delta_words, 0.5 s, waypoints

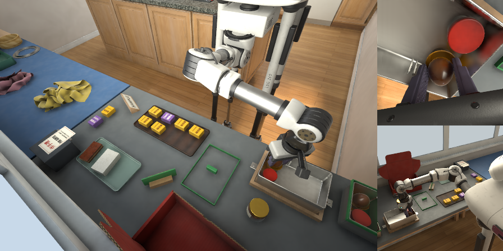R 261 566 314, -2 99 14, -99 0 -14, 38. Base. Camera 1470, -5 75 65, 100 7 0

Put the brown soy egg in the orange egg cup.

R down 5 tipaway 0 close 3
